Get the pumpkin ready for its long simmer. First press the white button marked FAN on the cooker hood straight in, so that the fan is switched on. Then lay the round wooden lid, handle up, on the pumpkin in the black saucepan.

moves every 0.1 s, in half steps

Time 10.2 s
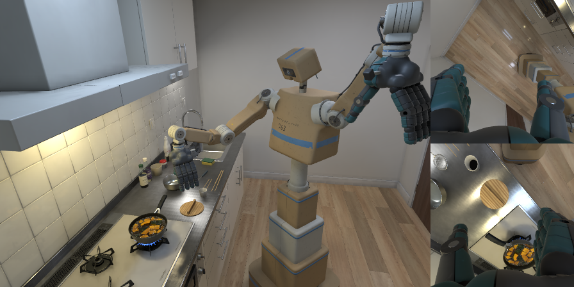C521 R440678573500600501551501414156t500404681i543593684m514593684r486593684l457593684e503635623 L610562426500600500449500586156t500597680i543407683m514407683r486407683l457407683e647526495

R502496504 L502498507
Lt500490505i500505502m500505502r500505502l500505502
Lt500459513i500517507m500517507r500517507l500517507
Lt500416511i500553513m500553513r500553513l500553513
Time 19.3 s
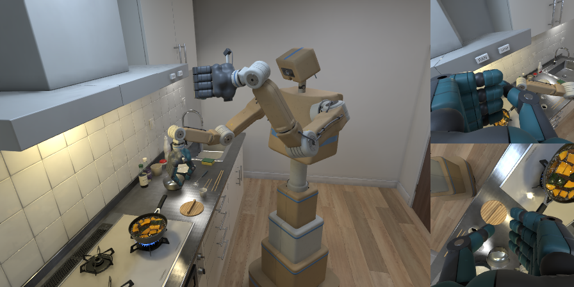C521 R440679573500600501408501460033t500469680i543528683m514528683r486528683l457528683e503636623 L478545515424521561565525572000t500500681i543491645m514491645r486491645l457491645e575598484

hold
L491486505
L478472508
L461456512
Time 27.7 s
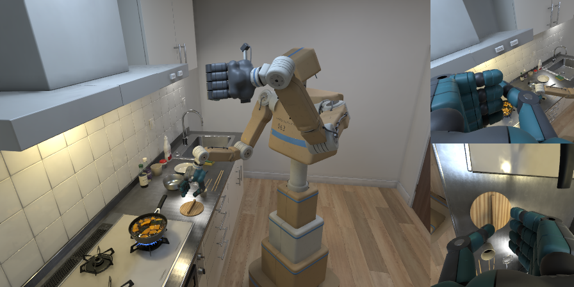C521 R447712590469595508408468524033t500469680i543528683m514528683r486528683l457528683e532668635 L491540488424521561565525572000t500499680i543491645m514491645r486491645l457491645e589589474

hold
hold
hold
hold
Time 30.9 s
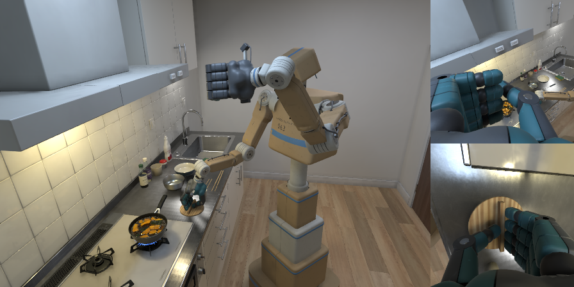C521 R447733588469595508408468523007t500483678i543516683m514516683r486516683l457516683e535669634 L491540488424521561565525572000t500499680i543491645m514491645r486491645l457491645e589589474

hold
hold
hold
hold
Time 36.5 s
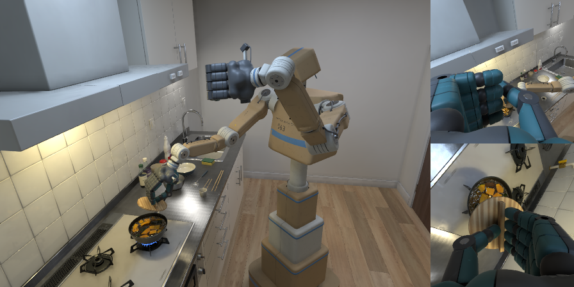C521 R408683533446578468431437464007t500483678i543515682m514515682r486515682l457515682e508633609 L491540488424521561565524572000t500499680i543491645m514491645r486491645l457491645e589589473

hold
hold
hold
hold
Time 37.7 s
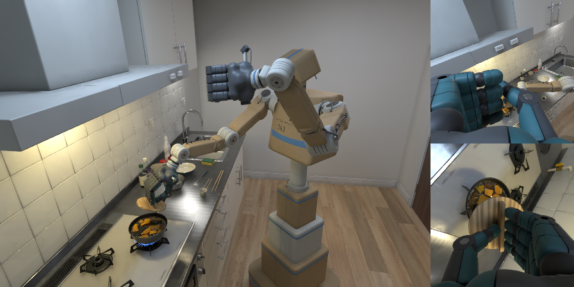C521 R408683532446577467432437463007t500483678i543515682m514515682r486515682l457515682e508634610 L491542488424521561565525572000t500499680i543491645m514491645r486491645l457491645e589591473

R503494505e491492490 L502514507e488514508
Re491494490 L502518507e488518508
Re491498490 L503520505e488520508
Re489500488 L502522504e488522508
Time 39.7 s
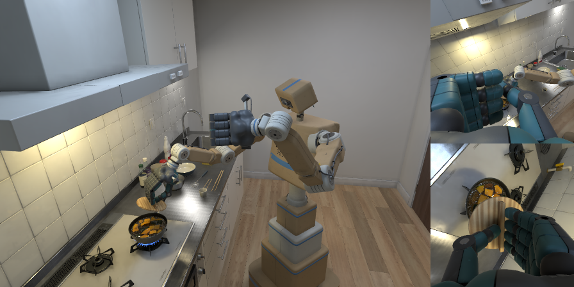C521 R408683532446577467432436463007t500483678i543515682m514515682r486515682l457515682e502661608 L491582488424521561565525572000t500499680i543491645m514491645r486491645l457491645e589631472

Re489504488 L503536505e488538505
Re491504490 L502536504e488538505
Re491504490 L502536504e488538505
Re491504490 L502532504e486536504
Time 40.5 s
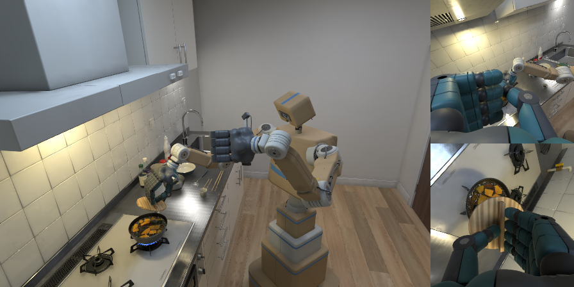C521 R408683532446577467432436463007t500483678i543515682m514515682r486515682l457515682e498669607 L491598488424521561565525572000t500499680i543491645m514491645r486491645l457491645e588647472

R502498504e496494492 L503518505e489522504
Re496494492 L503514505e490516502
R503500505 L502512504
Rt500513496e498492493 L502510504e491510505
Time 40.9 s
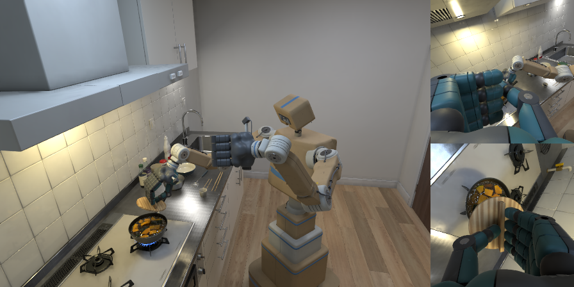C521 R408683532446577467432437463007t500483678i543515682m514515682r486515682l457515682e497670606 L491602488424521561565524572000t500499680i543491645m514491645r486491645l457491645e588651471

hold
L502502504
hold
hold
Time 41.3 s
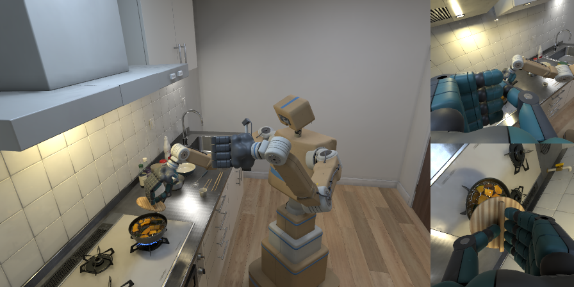C521 R408683532446577467432436463007t500483679i543515682m514515682r486515682l457515682e497671606 L491603488424521561565525572000t500499680i543491645m514491645r486491645l457491645e588652471

Rt500515494i500492497m500492497r500492497l500492497
hold
hold
hold
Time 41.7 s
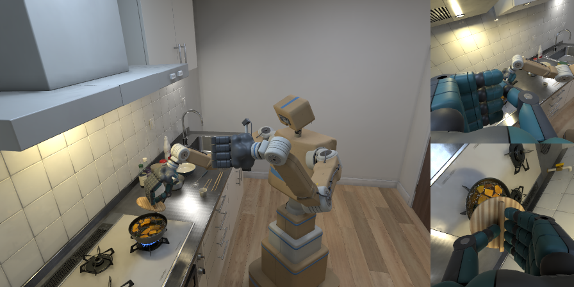C521 R408683532446577467432436463007t500482679i543515682m514515682r486515682l457515682e497671606 L491603488424521561565525572000t500499680i543491645m514491645r486491645l457491645e588652471

hold
hold
hold
hold
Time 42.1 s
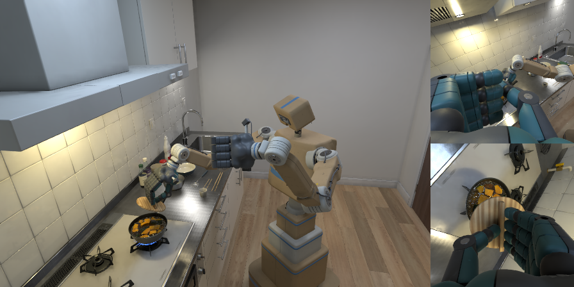C521 R408683532446577467432437463007t500482679i543515682m514515682r486515682l457515682e497671606 L491603488424521561565525572000t500499680i543491645m514491645r486491645l457491645e588652471

hold
hold
hold
hold
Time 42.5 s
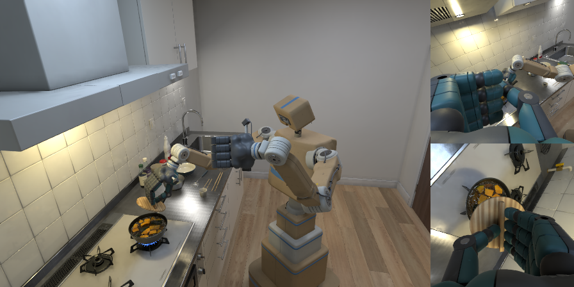C521 R408683532446577467432437463007t500482679i543515682m514515682r486515682l457515682e497671606 L491603488424521561565525572000t500499680i543491645m514491645r486491645l457491645e588652471

hold
hold
hold
hold
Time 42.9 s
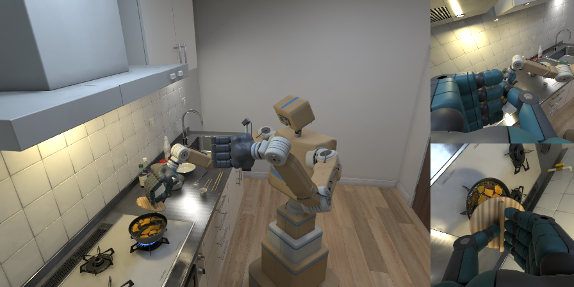C521 R408683532446577467432437463007t500482679i543515682m514515682r486515682l457515682e497671606 L491603488424521561565525572000t500499680i543491645m514491645r486491645l457491645e588652471

hold
hold
hold
hold
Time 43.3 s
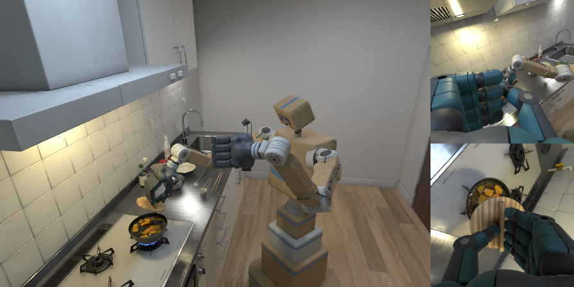C521 R408683532446577467432437463007t500482679i543515682m514515682r486515682l457515682e497671606 L491603488424521561565525572000t500499680i543491645m514491645r486491645l457491645e588652471

hold
hold
hold
hold
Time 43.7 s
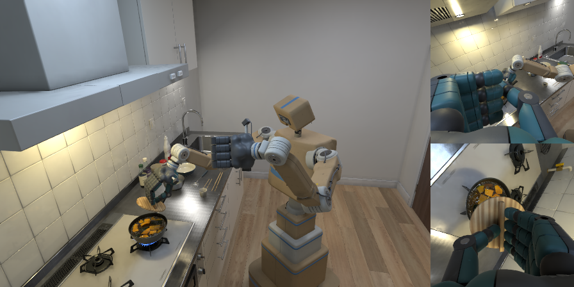C521 R408683532446577467432437463007t500482679i543515682m514515682r486515682l457515682e497671606 L491603488424521561565525572000t500499680i543491645m514491645r486491645l457491645e588652471

hold
hold
hold
hold
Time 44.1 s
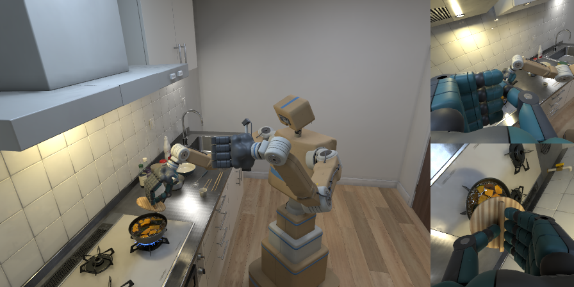C521 R408683532446577467432437463007t500482679i543515682m514515682r486515682l457515682e497671606 L491603488424521561565525572000t500499680i543491645m514491645r486491645l457491645e588652471

hold
hold
hold
hold
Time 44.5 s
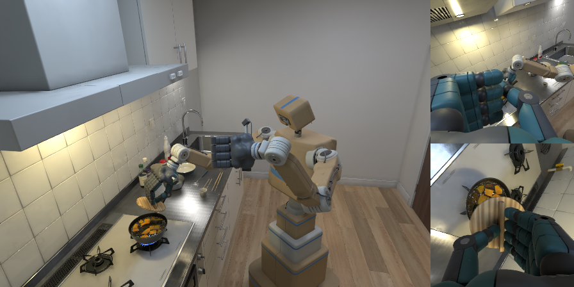C521 R408683532446577467432437463007t500482679i543515682m514515682r486515682l457515682e497671606 L491603488424521561565525572000t500499680i543491645m514491645r486491645l457491645e588652471

hold
hold
hold
hold
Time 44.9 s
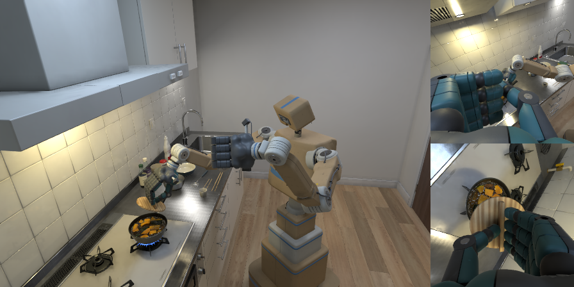C521 R408683532446577467432437463007t500482679i543515682m514515682r486515682l457515682e497671606 L491603488424521561565525572000t500499680i543491645m514491645r486491645l457491645e588652471

hold
hold
hold
hold
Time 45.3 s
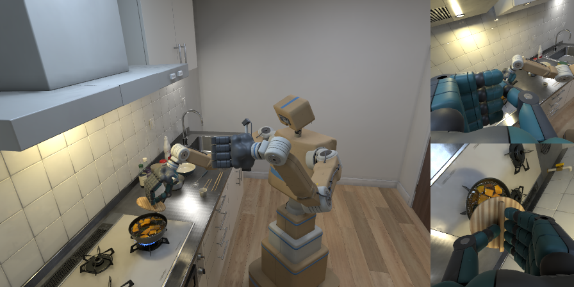C521 R408683532446577467432437463007t500482679i543515682m514515682r486515682l457515682e497671606 L491603488424521561565525572000t500499680i543491645m514491645r486491645l457491645e588652471

hold
hold
hold
hold
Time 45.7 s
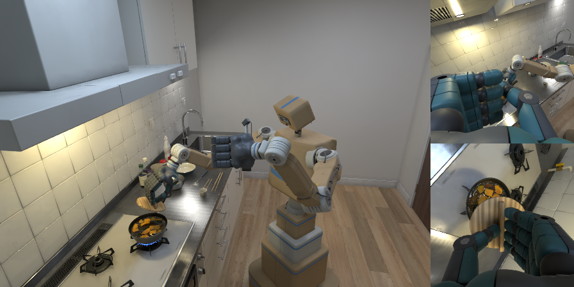C521 R408683532446577467432437463007t500482679i543515682m514515682r486515682l457515682e497671606 L491603488424521561565525572000t500499680i543491645m514491645r486491645l457491645e588652471

hold
hold
hold
hold
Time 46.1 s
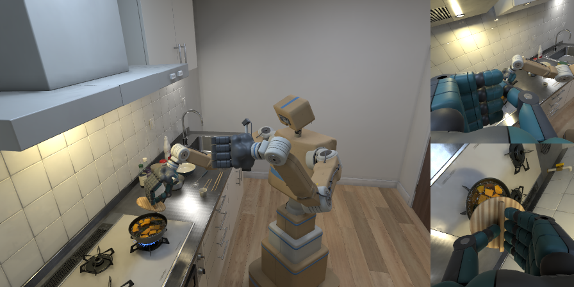C521 R408683532446577467432437463007t500482679i543515682m514515682r486515682l457515682e497671606 L491603488424521561565525572000t500499680i543491645m514491645r486491645l457491645e588652471

hold
hold
hold
hold
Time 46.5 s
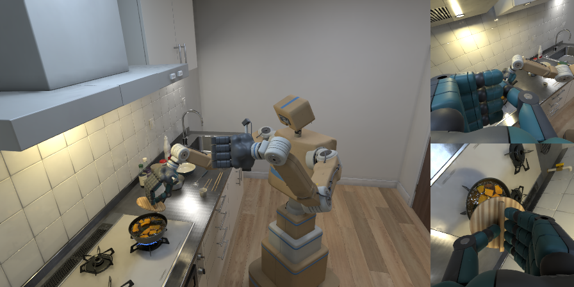C521 R408683532446577467432437463007t500482679i543515682m514515682r486515682l457515682e497671606 L491603488424521561565525572000t500499680i543491645m514491645r486491645l457491645e588652471

hold
hold
hold
hold
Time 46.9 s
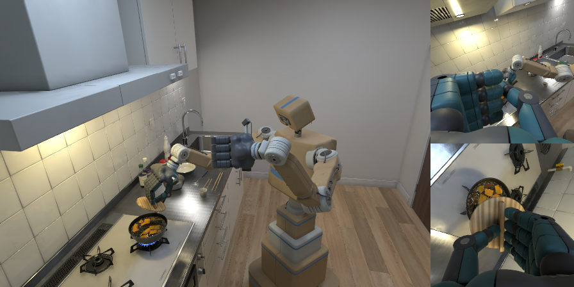C521 R408683532446577467432437463007t500482679i543515682m514515682r486515682l457515682e497671606 L491603488424521561565525572000t500499680i543491645m514491645r486491645l457491645e588652471

R498502490500496500500
R491510477502490501500
R485520464502486501500
R484530460502484501500
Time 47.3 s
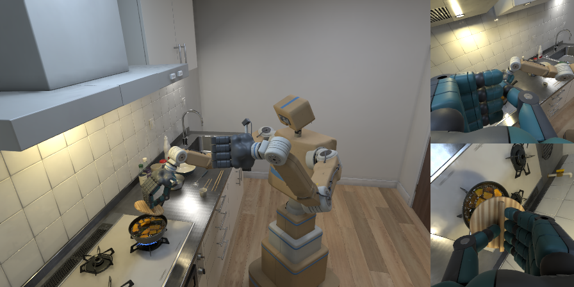C521 R406686527448578465435437458007t500482679i543515682m514515682r486515682l457515682e497665603 L491603488424521561565525572000t500499680i543491645m514491645r486491645l457491645e588652471

R490542471502486501500
R497552487501492498500t500516494i500493498m500493498r500493498l500493498
R503554500
R508546506500500500500
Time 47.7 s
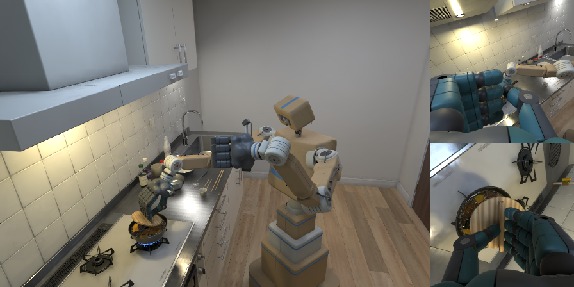C521 R403697521451579463437439453007t500483679i543515683m514515683r486515683l457515683e499658600 L491603488424521561565525572000t500499680i543491645m514491645r486491645l457491645e588652471

R511534509
R511520509
R509510510
R509504510
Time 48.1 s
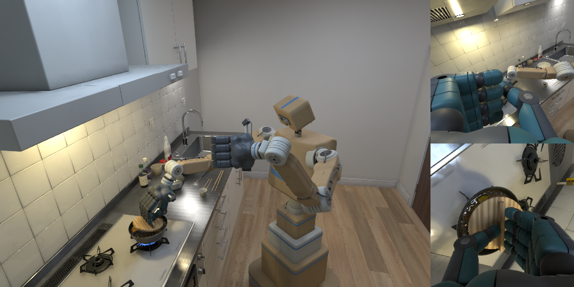C521 R403703521451579463437439452007t500483679i543516683m514516683r486516683l457516683e499661600 L491603488424521561565525572000t500499680i543491645m514491645r486491645l457491645e588652471

hold
hold
hold
hold
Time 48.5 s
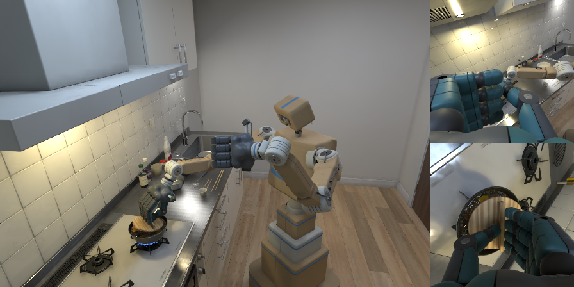C521 R403703521451579463437439452007t500483679i543516683m514516683r486516683l457516683e499660600 L491603488424521561565525572000t500499680i543491645m514491645r486491645l457491645e588652471

hold
hold
hold
hold
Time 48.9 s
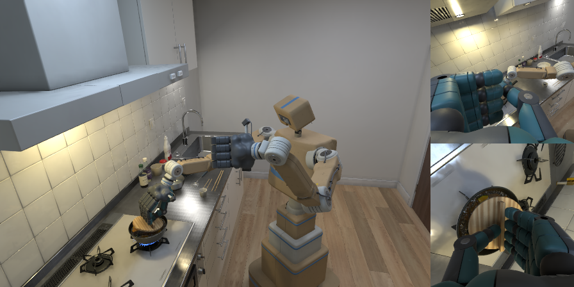C521 R403703521451579463437439452007t500483679i543516683m514516683r486516683l457516683e499660599 L491603488424521561565525572000t500499680i543491645m514491645r486491645l457491645e588652471

hold
hold
hold
hold
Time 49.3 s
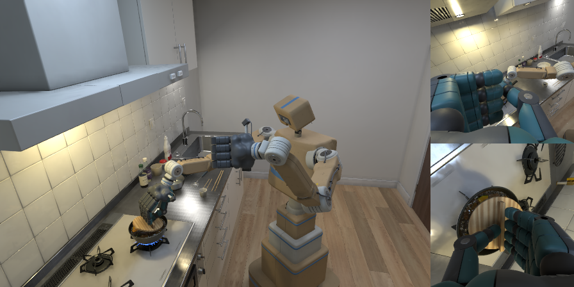C521 R403703521451579463437439452007t500483679i543516683m514516683r486516683l457516683e499660599 L491603488424521561565525572000t500499680i543491645m514491645r486491645l457491645e588652471

hold
hold
hold
hold
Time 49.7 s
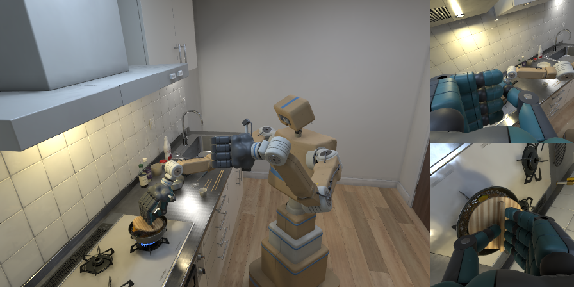C521 R403703521451579463437439452007t500483679i543516683m514516683r486516683l457516683e499660599 L491603488424521561565525572000t500499680i543491645m514491645r486491645l457491645e588652471

hold
hold
hold
hold
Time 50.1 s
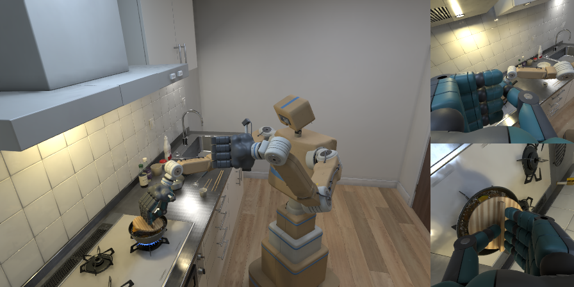C521 R403703521451579463437439452007t500483679i543516683m514516683r486516683l457516683e499660599 L491603488424521561565525572000t500499680i543491645m514491645r486491645l457491645e588652471

hold
hold
hold
hold
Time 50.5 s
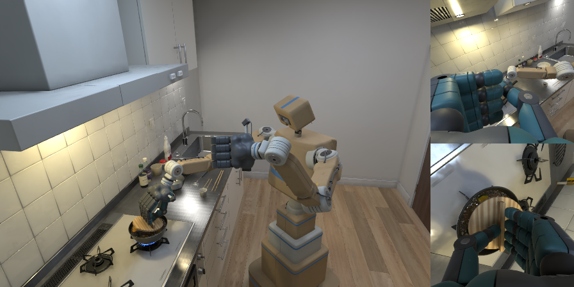C521 R403703521451579463437439452007t500483679i543516683m514516683r486516683l457516683e499660599 L491603488424521561565525572000t500499680i543491645m514491645r486491645l457491645e588652471

hold
hold
hold
hold
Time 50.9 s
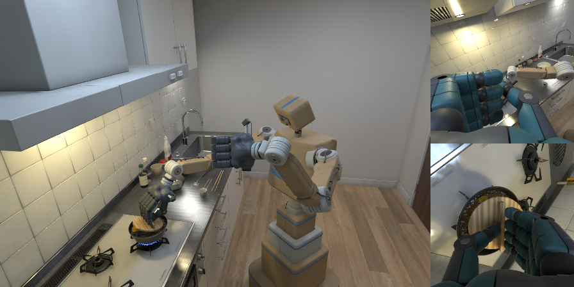C521 R403703521451579463437439452007t500483679i543516683m514516683r486516683l457516683e499660599 L491603488424521561565525572000t500499680i543491645m514491645r486491645l457491645e588652471

hold
hold
hold
hold
